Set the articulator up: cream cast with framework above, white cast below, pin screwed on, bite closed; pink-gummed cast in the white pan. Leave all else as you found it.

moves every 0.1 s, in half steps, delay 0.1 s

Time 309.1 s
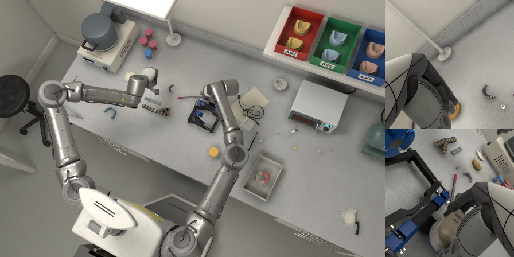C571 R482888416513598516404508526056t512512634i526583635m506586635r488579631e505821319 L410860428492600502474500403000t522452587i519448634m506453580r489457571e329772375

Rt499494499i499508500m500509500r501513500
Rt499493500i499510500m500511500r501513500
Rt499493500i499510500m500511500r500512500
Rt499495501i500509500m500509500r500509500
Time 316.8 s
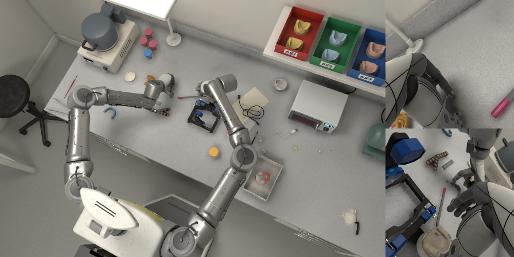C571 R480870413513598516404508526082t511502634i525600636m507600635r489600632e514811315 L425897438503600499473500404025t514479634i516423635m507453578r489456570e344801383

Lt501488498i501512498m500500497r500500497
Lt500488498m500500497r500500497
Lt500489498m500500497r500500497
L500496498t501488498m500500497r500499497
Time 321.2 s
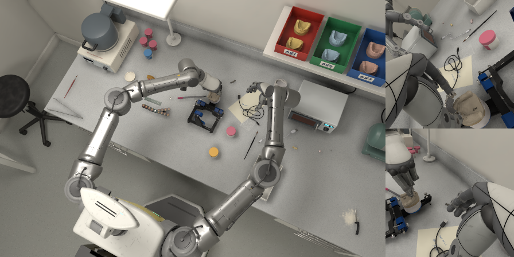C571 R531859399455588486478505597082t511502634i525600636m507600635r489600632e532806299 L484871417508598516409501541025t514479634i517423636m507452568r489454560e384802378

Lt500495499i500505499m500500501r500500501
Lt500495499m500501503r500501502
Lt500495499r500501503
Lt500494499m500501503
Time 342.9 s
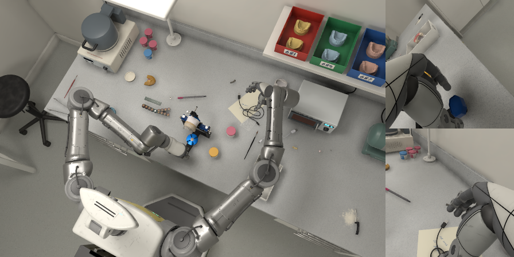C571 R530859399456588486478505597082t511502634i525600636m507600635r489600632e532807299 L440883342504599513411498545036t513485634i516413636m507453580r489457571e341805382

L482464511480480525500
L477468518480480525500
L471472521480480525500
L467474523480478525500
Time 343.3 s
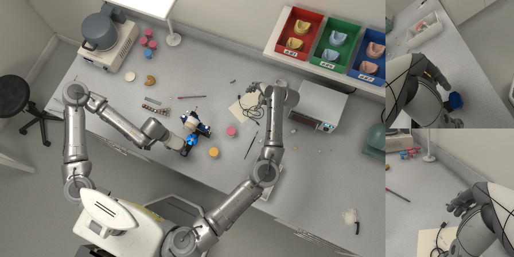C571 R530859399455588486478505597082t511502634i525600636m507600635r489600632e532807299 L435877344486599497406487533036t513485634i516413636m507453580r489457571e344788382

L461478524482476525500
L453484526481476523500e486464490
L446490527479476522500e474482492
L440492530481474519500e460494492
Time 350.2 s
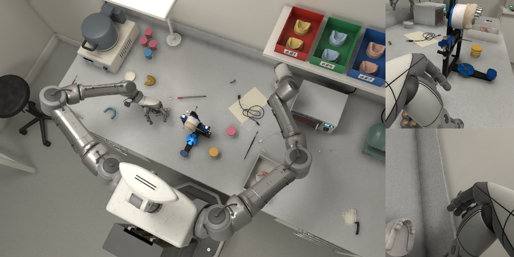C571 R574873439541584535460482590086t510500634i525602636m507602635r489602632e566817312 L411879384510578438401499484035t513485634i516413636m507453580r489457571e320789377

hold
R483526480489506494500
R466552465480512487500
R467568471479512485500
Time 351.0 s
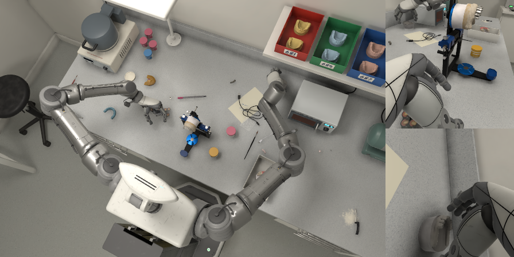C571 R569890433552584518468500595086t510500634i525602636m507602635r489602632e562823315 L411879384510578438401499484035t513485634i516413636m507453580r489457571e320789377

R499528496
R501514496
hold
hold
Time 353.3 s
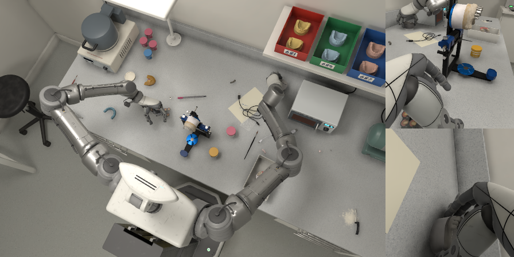C571 R569895433552584518467500595060t512510634i525583636m506590635r489583631e560827316 L411879384510578438401499484035t513485634i516413636m507453580r489457571e320789377

R500486498t505548485i497472492r500491498
R500474498t505550484i497468491m499483497
R502458498t505549484r501493499
R499450496t505549484
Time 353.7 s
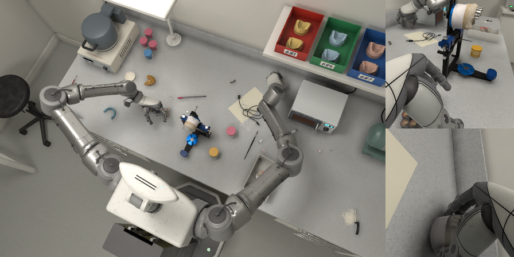C571 R569893433552584518468500595055t513514634i526583635m507588635r488581631e560826316 L411879384510578438401499484035t513485634i516413636m507453580r489457571e320789377

R501464496t505549484m500483496
Rt505550484r501492498
Rt505550484
Rt505550484
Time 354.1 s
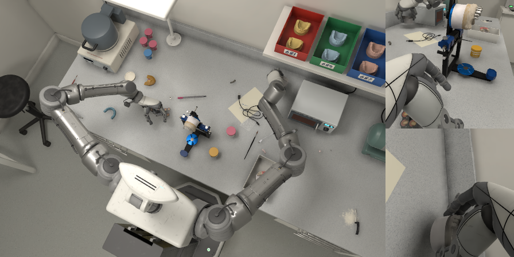C571 R569887433552584518467500595055t513514634i527582636m507588635r489581631e562822315 L411878384510578438401500484035t513485634i516413636m507453580r489457571e320789377

R497494494t505550484
R491472481504490497500t505550484
R486450466509478494500t505550484
R480456451511470494500t505550484
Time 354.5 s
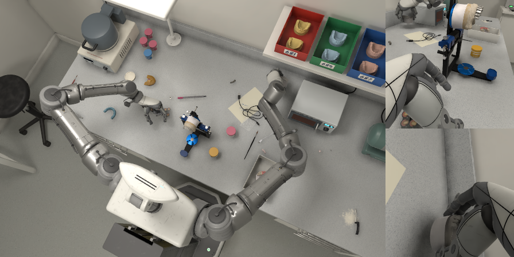C571 R568885432552583520465500594055t512513634i527582636m507588635r489581631e564821314 L411879384510578438401499484035t513485634i516413636m507453580r489457571e320789377

R474476441513466494500t505550484
R472490438513464494500t505550484
R472496438511464492500t505550484
R472496438511464492500t505550484
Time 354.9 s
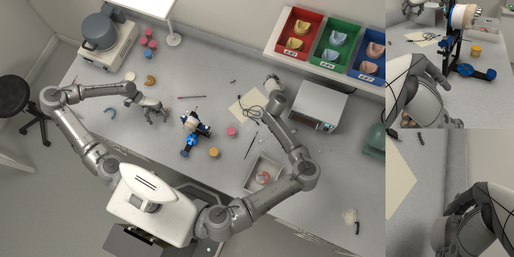C571 R563878422549578539444494583055t512513634i527582636m507588635r489581631e573819299 L411878384510578438401500484035t513485634i516413636m507453580r489457571e320789377

R471498434511464492500t505550484
R469498432511464492500t505550484
R469496430511462492500t505550484
R466496428511462490500t505550484
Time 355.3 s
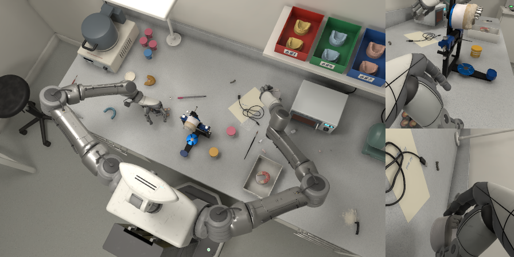C571 R556878410541571557424492565055t512513634i527582636m507588635r489581631e579820284 L411879384510578438401500484035t513485634i516413636m507453580r489457571e320789377

R466496426509462491500t505550484
R464496425506464489500t505550484
R463496423506464489500t505550484
R459496421506462489500t505550484
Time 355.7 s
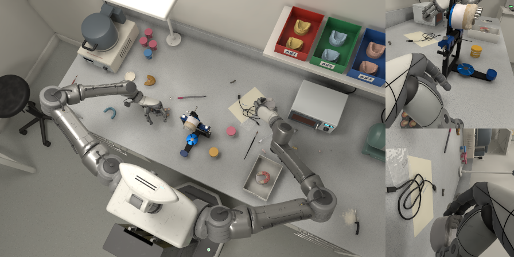C571 R549877395529564571409495542055t512513634i527582636m507588635r489581631e583817271 L411878384510578438401499484035t513485634i516413636m507453580r489457571e320789377

R455496418506462489500t505550484
R446496417504462489500t505550484
R438498417502462488500t505550484
R429496420500464488500t505550484
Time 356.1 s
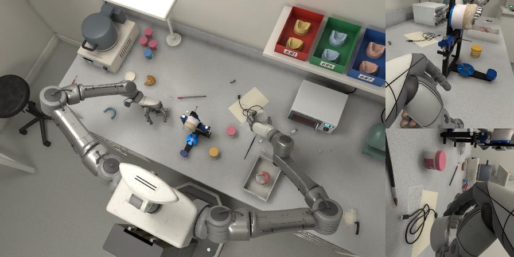C571 R539876379514558580401502516055t512513634i527582636m507588635r489581631e585811261 L411878384510578438401499484035t513485634i516413636m507453580r489457571e320790377

R419496426498464488500t505550484
R412498431494466489500t505550484
R409498436493468491500t505550484
R407498438491472491500t505550484
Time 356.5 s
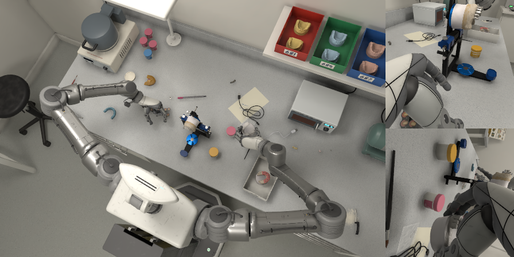C571 R522875364499558581401511491055t512513634i527582636m507588635r489581631e585802260 L411878383510578438401499484035t513485634i516413636m507453580r489457571e320790377

R404498442491474493500t505550484
R399498453489476494500t505550484
R395500464485478496500t505550484
R392502481484480499500t505550484
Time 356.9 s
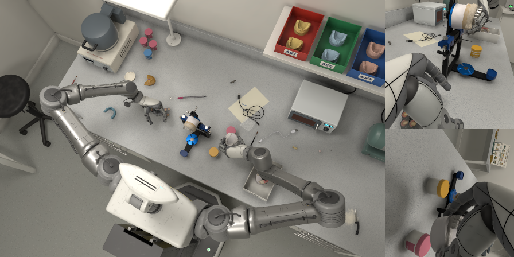C571 R501876352488563576405516472055t512513634i527582636m507588635r489581631e584795270 L411878383510578438401499484035t513485634i516413636m507453580r489457571e320790377

R392504495482482499500t505550484
R392504507480486501500t505550484
R391504515478488503500t505550484
R393506517477492508500t505550484
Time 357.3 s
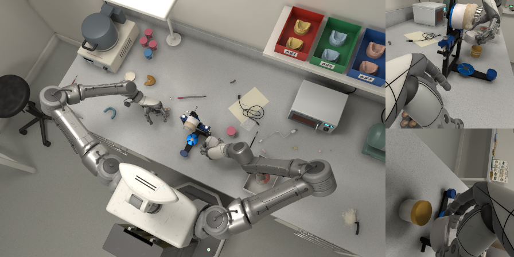C571 R478877350480573566410512459055t512513634i527582636m507588635r489581631e575790297 L411879384510578438401499484035t513485634i516413636m507453580r489457571e320789377

R398510520477494510500t505550484r501493499
R419518525481496509500t505550484
R444528529485498508500t505550483
R476532528491500507500t505550483r501492498
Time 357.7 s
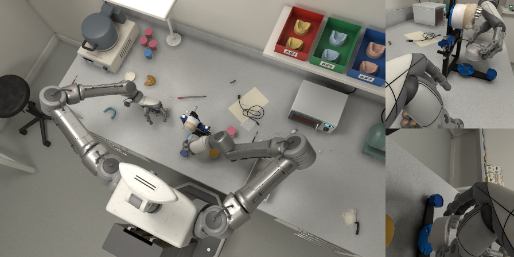C571 R457881355473581552412500453055t512513634i527582636m507588635r489581632e561792319 L411879384510578438401499484035t513485634i516413636m507453580r489457571e320789377

R501528522t505550483
R510516513t505550483
Rt505550484
Rt505550484
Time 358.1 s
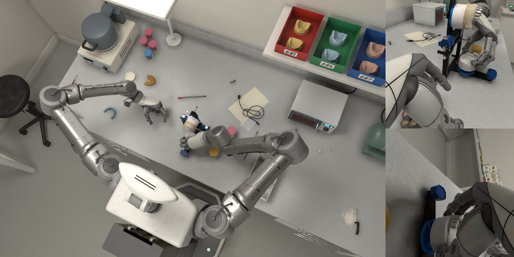C571 R454887360470583548412496453055t512513634i527582636m507588635r489581631e558798323 L411879384510578438401499484035t513485634i516413636m507453580r489457571e320789377

Rt505550484
R501498496502498500500t505550484
R504500497504490501500t505550483
R504502497505484503500t505550483
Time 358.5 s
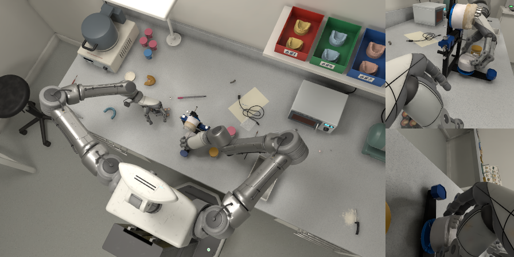C571 R454887360470582548412496453055t512513634i527582636m507588635r489581631e558798323 L411879384510578438401500484035t513485634i516413636m507453580r489457571e320789377

R504504497502488502500t505550483
R502504498t505550483
R500504498t505550484
R499504496t505550484
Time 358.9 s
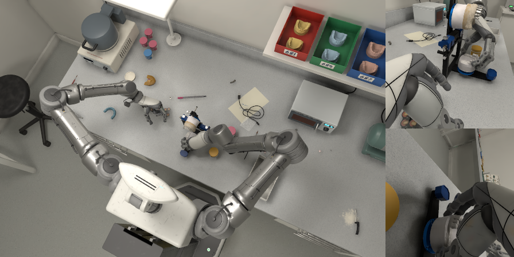C571 R454888360466581547416496446055t512513634i527582636m507588635r489581631e557798324 L411879384510578438401499484035t513485634i516413636m507453580r489457571e320789377

R502506498t505550484
R500510500t505550483i495469490
R500510500t505550483
R500514500t505550484
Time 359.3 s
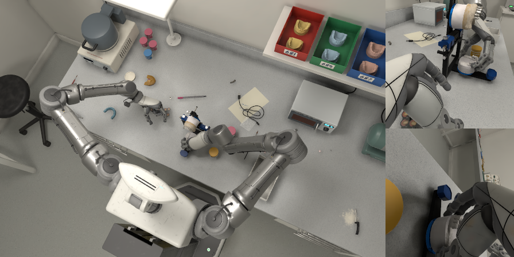C571 R454890360466581547416496446055t512513634i526582635m507587635r489581631e557799324 L411878384510578438401500484035t513485634i516413636m507453580r489457571e320789377

R498516502t505550484i496469491
R498518502t506551483i497470491m499485496r501493499
Rt506551483
R500514502t506551483
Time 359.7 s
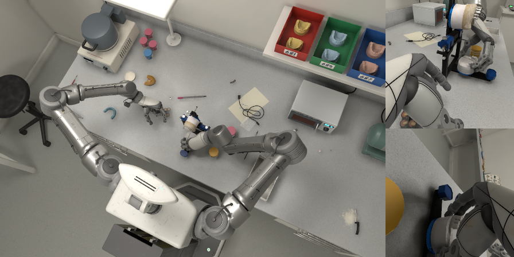C571 R454890360466581548416497446055t512513634i525582635m507587635r488580631e557800324 L411878383510578439401500484035t513485634i516413636m507453580r489457571e320790377

R502506500t506551484
R504498497t505551484
R504496497498500502500t505551484
Rt505551483
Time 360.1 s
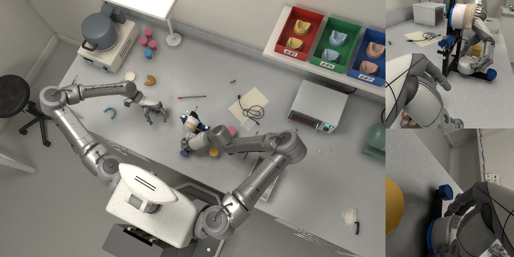C571 R454890360466581548416497446055t512513634i525582635m506587635r488580632e557800324 L411879384510578438401500484035t513485634i516413636m507453580r489457571e320790377

Rt505551483
Rt505551483
Rt505551483
R502498498t506551484
R501496496t506551484
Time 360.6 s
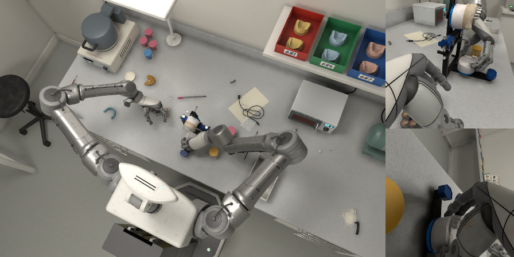C571 R454890360465581548416496446055t512513634i525582635m506587635r488580632e557800324 L411879384510578438401500484035t513485634i516413636m507453580r489457571e320789377

R501492496t506551483
R499490496t506551483
Rt506551483
Rt506551483
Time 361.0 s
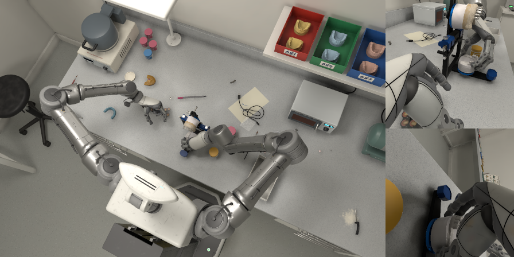C571 R454889360465581547416496446055t512513634i525582635m506587635r488580632e557799324 L411879384510578438401499484035t513485634i516413636m507453580r489457571e320789377

Rt506551483
Rt506551483
Rt506551483
Rt506551483
R502496498t506551483
R502494500500502502500t506551483
R502496500501502504500t506551483
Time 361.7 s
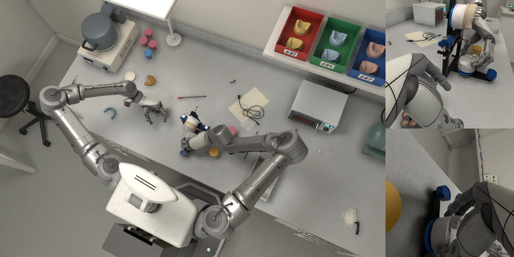C571 R454888360465581547416496446055t512513634i525582635m506587635r488580632e557799324 L411879384510578438401500484035t513485634i516413636m507453580r489457571e320789377

R502500498t506551483
R501504496t506551483
R501506496t506551483
R502506498t506551483
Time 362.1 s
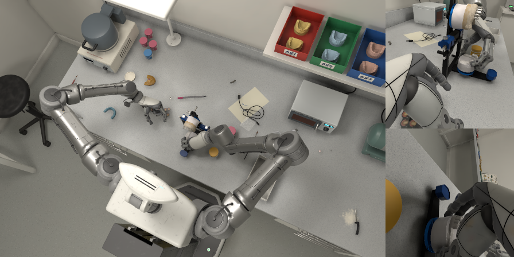C571 R454889360464580548416494447055t512513634i525582635m506587635r488580632e558800323 L411879384510578438401499484035t513485634i516413636m507453580r489457571e320789377

R500508500t506551483
R498510500t506551483
R498514500t506551484
R498518502t506551484
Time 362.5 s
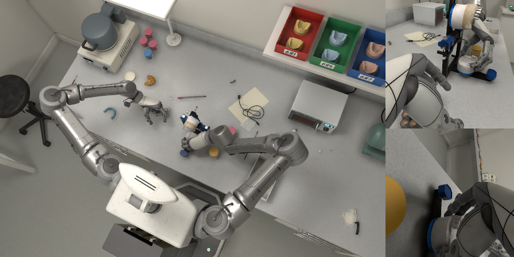C571 R454890360464580548416495446055t512513634i525582635m506587635r488580632e558802323 L411878383510578438401500484035t513485634i516413636m507453580r489457571e320789377

R498522502t506551484
R497524505t506551484
R497526507t506551484
R497526507t506551484
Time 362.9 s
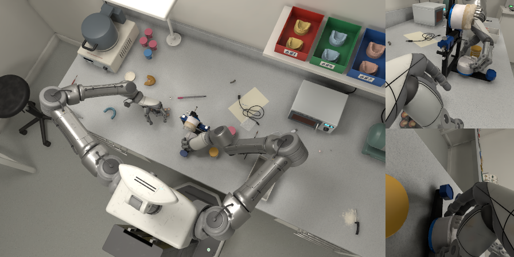C571 R454890360464580549416495446055t512513634i525581635m506587635r488580631e558803323 L411878383510578439401499484035t513485634i516413636m507453580r489457571e320790377

Rt506551484
Rt506551484
Rt506551484
Rt506551484
R499520504t506551484
R500510502t506551484
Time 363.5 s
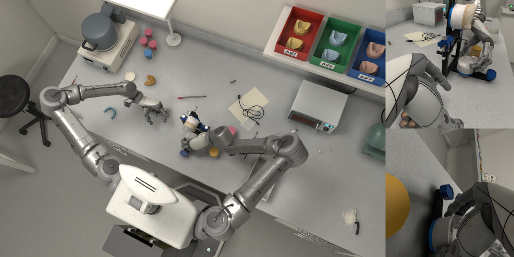C571 R454891360464579549416495446055t512512634i525581635m506587635r487580631e558803323 L411878383510578439401499484035t513485634i516413636m507453580r489457571e320790378

R500502500t506551484
R502498500t506551484
R502494498t506551484i497471492
R502492498t506551484
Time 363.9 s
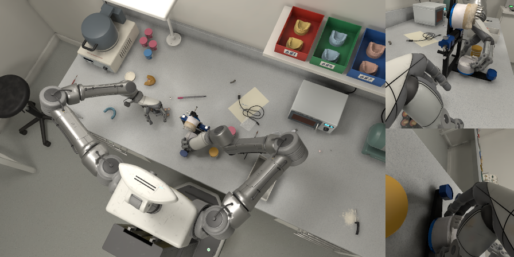C571 R454890360464580548416495446055t512513634i525581635m506587635r488580632e558802323 L411879384510578438401499484035t513485634i516413636m507453580r489457571e320790377

R502490498t506551484r501492498
Rt506551483
Rt506551483
Rt506551483
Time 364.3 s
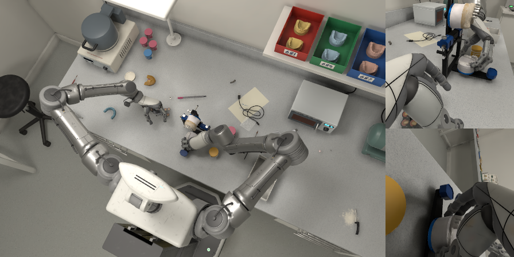C571 R454890361464581547416494447055t512513634i525582635m506587635r488580632e558801323 L411879384510578438401499484035t513485634i516413636m507453580r489457571e320789377

Rt506551483
Rt506551483
R501496496t506551483
R501500496t506551483
R501502496t502527495i499485497m500492498r500496499
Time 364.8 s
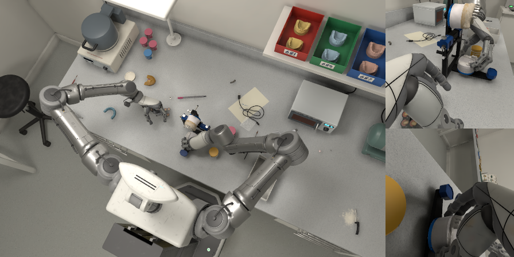C571 R454890360464581547416494446055t512513634i525582635m506587635r488580632e558801323 L411878384510578438401499484035t513485634i516413636m507453580r489457571e320789377

Rt500499500i500499500m500499500r500499500
R502498498500500500500i500501500m500501500r500501500
R502498498
Rt500501500i499501500m500501500r500502500
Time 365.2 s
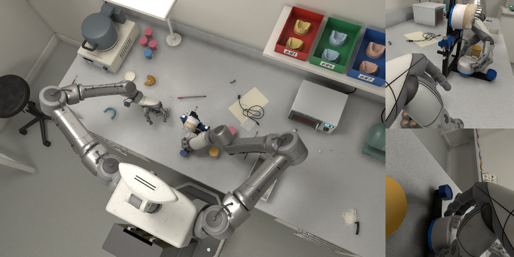C571 R454890360464581547416494446060t512510634i526583635m507589636r488581632e558801323 L411878384510578438401500484035t513485634i516413636m507453580r489457571e320789377

Rt500500499r500502500
Rt499496500i499504500m500504500r500505500
Rt499494500i499508500m500509500r500510500
Rt499494500i499513499m500511499r501513500
Rt499495500i500512500m500511500r501513500
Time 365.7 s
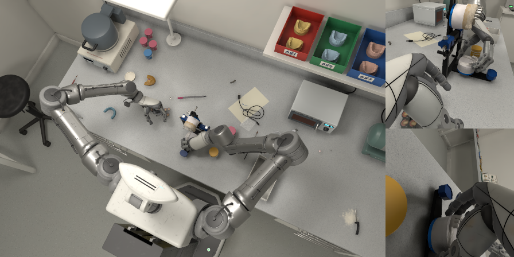C571 R454890360464580547416494446070t511506634i525590636m507595636r488589632e558801323 L411879384510578438401500484035t513485634i516413636m507453580r489457571e320789377

Rt499496500r501509500
Rt500498500m500503500
Rm500499500
Rm500498500
R503490495m500497500
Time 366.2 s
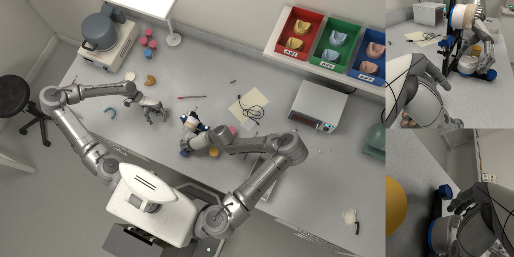C571 R454890360464580547416494446083t511502633i525600636m507603635r489600632e558801323 L411879384510578438401500484035t513485634i516413636m507453580r489457571e320789377

R505474491
R505458479m500498500
R500446462
R491438443
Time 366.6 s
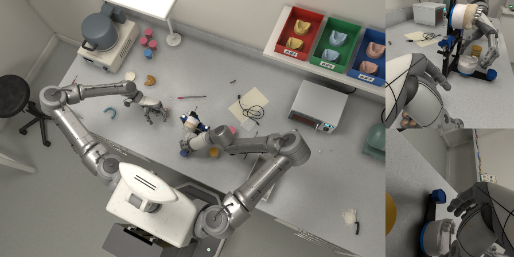C571 R455884358464580548416494447082t511502633i525600636m507600635r489600632e559797321 L411879384510578438401500484035t513485634i516413636m507453580r489457571e320789377

R484434426
R483448434
R490474465
R498494490
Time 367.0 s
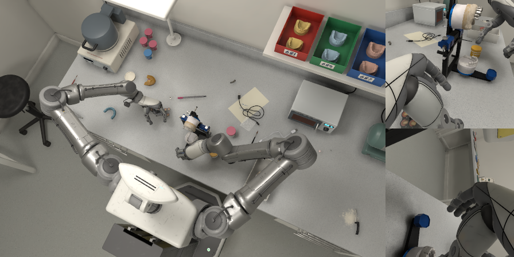C571 R452872345465580548416494447082t511502633i525600636m507600635r489600632e562789317 L411878383510578438401500484035t513485634i516413636m507453580r489457571e320789377

hold
hold
hold
hold
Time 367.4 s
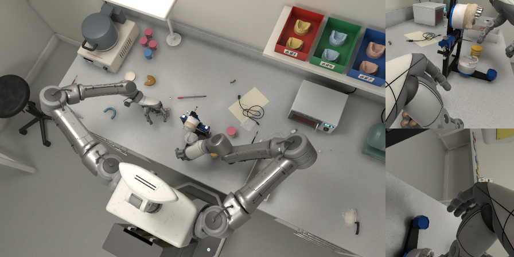C571 R452872345464580547416494446082t511502633i525600636m507600635r489600632e562789317 L411879384510578438401499484035t513485634i516413636m507453580r489457571e320790377

B493506500
B481515500
B469525500
B461531500
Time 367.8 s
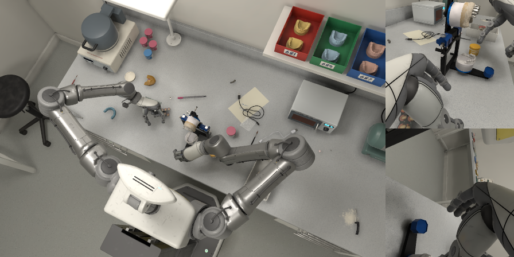C571 R448873342464580547416493446082t511502633i525600636m507600635r489600632e558789315 L407879381509578438401499484035t513485634i516413636m507453580r489457571e316789375

B457534500
B459532500
B466527500
B477518500
